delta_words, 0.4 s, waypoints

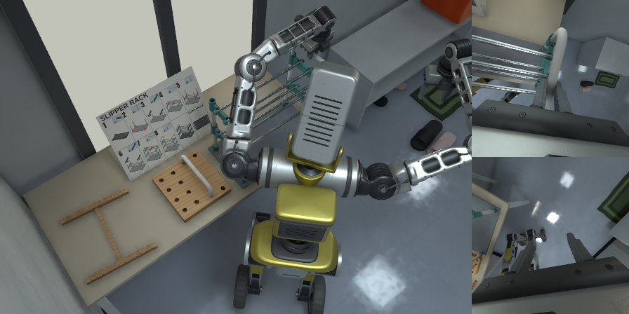R 656 1164 971, 0 100 0, 99 0 -14, 64. L 276 1175 1176, -1 97 24, 78 -14 61, 15. Base. Camera 1573, 0 85 53, 100 0 0

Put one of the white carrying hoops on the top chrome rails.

L down 23 close 15 B500500500
